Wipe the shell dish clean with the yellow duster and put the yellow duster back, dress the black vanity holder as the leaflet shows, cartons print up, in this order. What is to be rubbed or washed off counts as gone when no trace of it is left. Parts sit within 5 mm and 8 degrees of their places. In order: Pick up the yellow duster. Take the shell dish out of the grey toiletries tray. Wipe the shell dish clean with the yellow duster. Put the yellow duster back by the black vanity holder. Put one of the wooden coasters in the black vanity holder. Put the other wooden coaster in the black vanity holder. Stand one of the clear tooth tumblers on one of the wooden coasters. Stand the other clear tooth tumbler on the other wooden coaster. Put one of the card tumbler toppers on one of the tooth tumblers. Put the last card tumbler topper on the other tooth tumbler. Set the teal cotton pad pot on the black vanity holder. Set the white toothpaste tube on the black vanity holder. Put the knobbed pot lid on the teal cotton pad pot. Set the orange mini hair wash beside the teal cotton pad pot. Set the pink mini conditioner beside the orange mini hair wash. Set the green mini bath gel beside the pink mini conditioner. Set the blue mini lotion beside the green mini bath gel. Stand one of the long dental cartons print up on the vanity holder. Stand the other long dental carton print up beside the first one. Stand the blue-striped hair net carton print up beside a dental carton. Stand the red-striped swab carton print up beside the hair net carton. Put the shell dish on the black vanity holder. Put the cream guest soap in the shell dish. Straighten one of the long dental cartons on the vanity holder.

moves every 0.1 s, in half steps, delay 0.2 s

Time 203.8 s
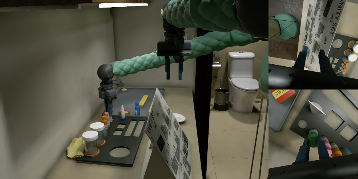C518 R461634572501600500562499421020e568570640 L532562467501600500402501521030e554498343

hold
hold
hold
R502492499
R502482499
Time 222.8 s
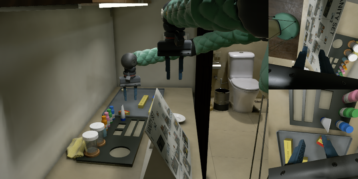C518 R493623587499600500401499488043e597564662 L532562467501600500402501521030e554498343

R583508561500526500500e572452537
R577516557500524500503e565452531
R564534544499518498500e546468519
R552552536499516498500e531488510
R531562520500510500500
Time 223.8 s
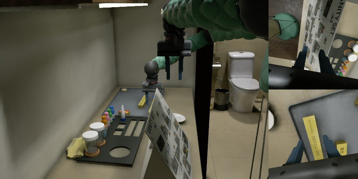C518 R523642610500600500402500521049e625548676 L532562467501600500402501521030e554498343

hold
hold
hold
hold
R499498498
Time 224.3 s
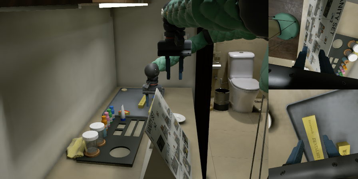C518 R523644611500600500402500521049e625549676 L533561467500600500402501521030e554498343

hold
hold
hold
R502502499
R503510501503500501497
R503518501
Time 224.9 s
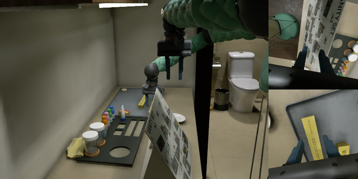C518 R523645611500600500402500521049e624549675 L532562467501600500402501521030e554498343

R502520499
R501516497500500500497
R502510499
R504504499500500500497
hold
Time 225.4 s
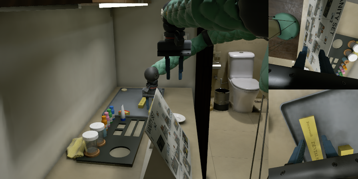C518 R522650611500600501402500521043e624552675 L532562467501600500402501521030e554498343

R501496497500500500497
hold
R502496499500500500497
hold
R504496499501500502497
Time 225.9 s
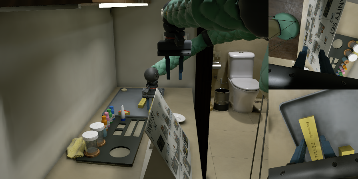C518 R522650611500600500402500521034e623552675 L533562467500600500402501521030e554498343

hold
R501496497500500500497
hold
R501494497500500500497
R504482499
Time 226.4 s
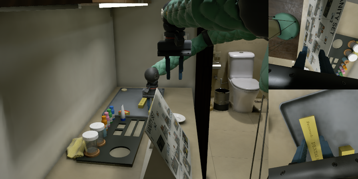C518 R523650611500600500402500521031e624552675 L533562467500600500402501521030e554498343

R501466497500500500497
R494444485
R486430469
R472444442
R458472417
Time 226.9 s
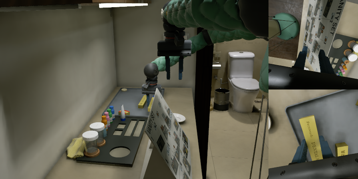C518 R521642609500600500402500521031e624550675 L533562467500600500402501521030e554498343

R452490407e418568458
R450496406
R451496403
R453496402
R453496404
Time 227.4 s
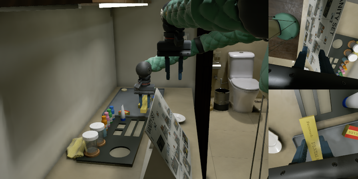C518 R509636586500600500402500521031e608562667 L532562467501600500402501521030e554498343

R451496403
R453496402e416544429
R451496405
R454502412
R462510422
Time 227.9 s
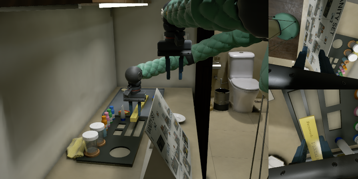C518 R495636560500600500402500521031e587577651 L532561467500600500402501521030e554498343

R477516451
R494520483
R503514497
hold
R502498499
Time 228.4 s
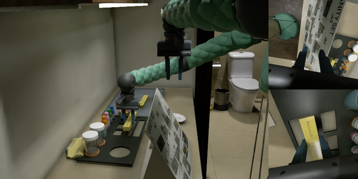C518 R488641546500600500402500521031e576584638 L532562467501600500402501521030e553498343

hold
hold
hold
R502498499
R502502499
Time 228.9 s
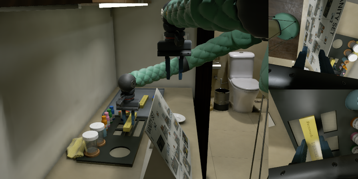C518 R488641546500600500402500521031e576585638 L532562467501600500402501521030e554498343

R502506499
R502508499498498501500
R502508499
R502508499
R503508497
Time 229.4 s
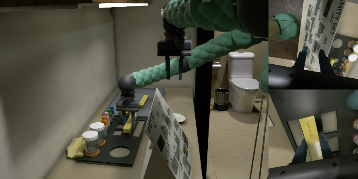C518 R488644546500600499402500520031e576585638 L532562467500600500402501521030e553498343

R503508497
R501506497
R501506497
R502504499e490500491
R504502499
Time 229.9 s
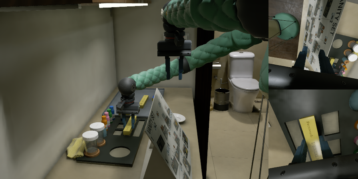C518 R488647546500600499402500520031e577586637 L532562467501600500402501521030e553498343

R504500499
R503502497
R503504497
R502496499
hold
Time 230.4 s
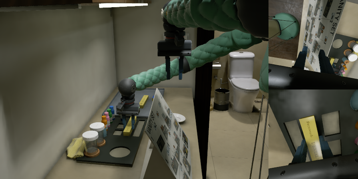C518 R488647546500600499402500520031e577586637 L533561467500600500402501521030e553498343

hold
R503496497
hold
hold
hold
R502494499
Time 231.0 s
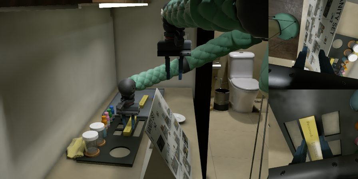C518 R488647546500600499402500520031e577586637 L532562467501600500402501521030e553498343

hold
R504494499
R506496498500502500500
R503498497
R503500497
R504500499
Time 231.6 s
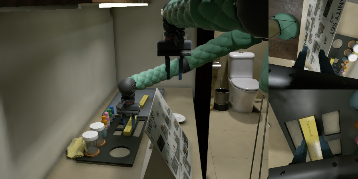C518 R488647546500600499402500520031e577586637 L532562467501600500402501521030e553498343

R502502499
R502504499
R502496499
hold
hold
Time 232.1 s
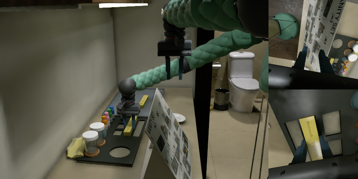C518 R488647546500600499402500521031e577586637 L533561467500600500402501521030e553498343

hold
hold
hold
hold
R501494497
R501492497
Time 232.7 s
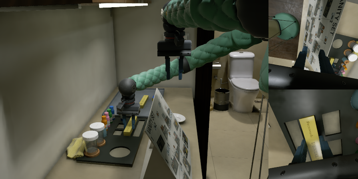C518 R488647546500600499402500521031e577586637 L532562467500600500402501521030e553498343

hold
hold
R502498499503500501500
R502500499
R504500499
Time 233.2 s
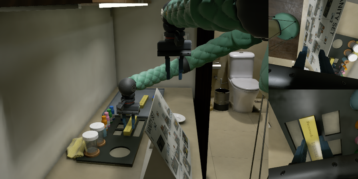C518 R488647546500600500402500521031e577586637 L532562467501600500402501521030e553498343

R504502499
R502504499
R501506497
R501506497
R501496497500500500500
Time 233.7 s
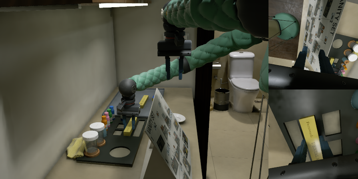C518 R488648546499600500402500521031e577586637 L533562467500600500402501521030e553498343

hold
hold
hold
hold
hold
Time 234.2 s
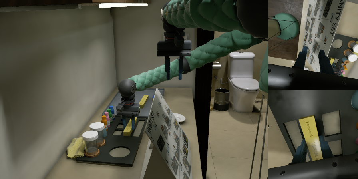C518 R488648546500600500402500521031e577587637 L532562467501600500402501521030e553498343

R504498499
R504500499
R504502499
R502506499
R502508499
R502512499
R502514499
R502496499
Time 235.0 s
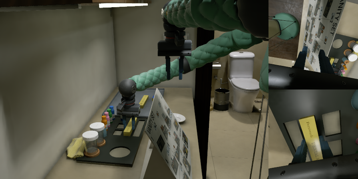C518 R488648546499600500402499521031e577587637 L533561467500600500402500521030e553498343

hold
hold
hold
hold
hold
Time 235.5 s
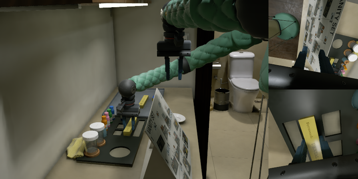C518 R488649546500600500402500521031e577587637 L532562467501600500402501521030e553498343

R503496497500500500513
hold
hold
hold
R502492499
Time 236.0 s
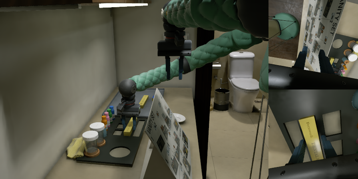C518 R488648546500600500402500521044e577587637 L533561467500600500402501521030e553498343

R502480499
R503462501
R506440511
R508428527
R513436553
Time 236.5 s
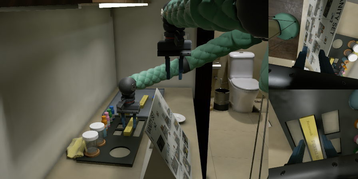C518 R488644546500600500402500521044e577586638 L532562467501600500402501521030e553498343

R520454576500500500503e530462544
R523474590e540462549
R524490598500502500504e547468546
R525498600e551470545
R526498599e550468541
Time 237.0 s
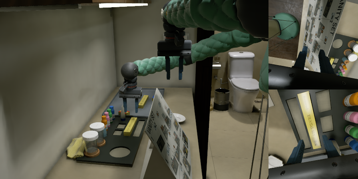C518 R492631563499600500402499521047e585575650 L533562467500600500402501521030e553498343

R525496600502502499500e549466539
R525496600502502499503
R525496600
R525496602500502500500
R525496600
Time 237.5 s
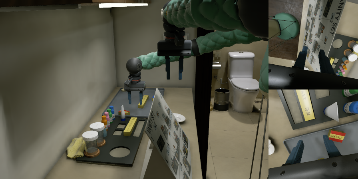C518 R498631591500600500403500522051e602564664 L533562467500600500402501521030e554498343

R524496598500502500503
R525498600
R525498595
R525506595
R520518582500502500500
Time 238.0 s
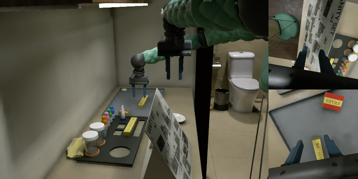C518 R504631620500600500403500524054e618552673 L533561467500600500402501521030e554498343

R516542560
R511554534e492516495
R505546513
R501528502
R503512497
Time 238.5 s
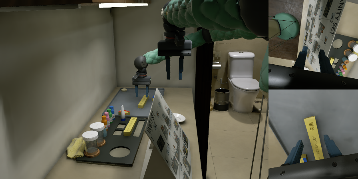C518 R509640639500600500403500524054e625547676 L533561467500600500402501521030e554498342

R504498499
hold
hold
R501504497
R501512497500500500497
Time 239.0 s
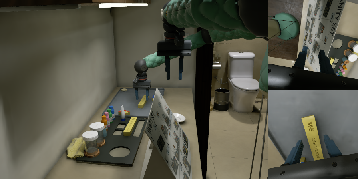C518 R509644640500600500403500525054e624548676 L532562467500600500402501521030e554498342

R501518497
R502522499503500501497
R504518499
R503510497500500500497
hold
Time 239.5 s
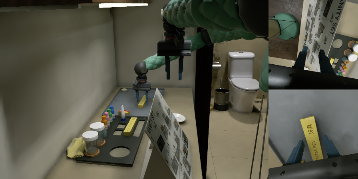C518 R508648640500600500403500524049e623550675 L532562467501600500402501521030e554498343

R504500499500500500497
hold
R502496499500500500497
hold
R501496497500500500497
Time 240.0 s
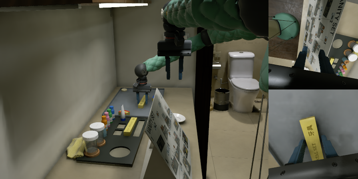C518 R509651640500600500403500524043e623551675 L533562467500600500402501521030e554498342

hold
R504496499500500500497
hold
R501496497501500502497
R501496497
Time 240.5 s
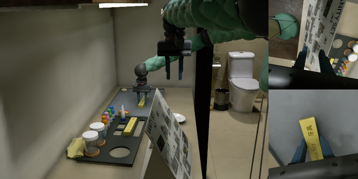C518 R509650640500600500403500524034e623551675 L532562467501600500402501521030e554498343

R504496499500500500497
hold
R502496499500500500497
R501494497
R501482497
R501466497500500500497
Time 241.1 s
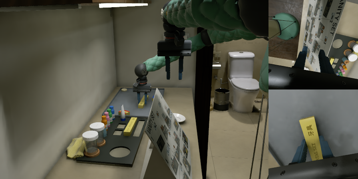C518 R509650640500600500403500524031e623551675 L532562467501600500402501521030e554498343

R504442499
R503422497500498500500
R500412489500488500500
R499412481500480500500
R500430472500472500500
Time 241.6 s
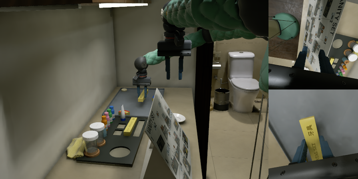C518 R509637639500600500403500523031e625546676 L532562467501600500402501521030e554498342

R500446470500466500500
R499462468500464500500
R499470468500464500500
R501476468500464500500
R501480468500464500500
